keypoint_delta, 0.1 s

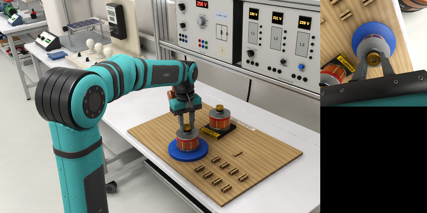R 43 675 1081, 0 100 0, -94 0 -35, 31. Camera 796, -4 47 88, 100 9 0

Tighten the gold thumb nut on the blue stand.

R500500500471501477528501523
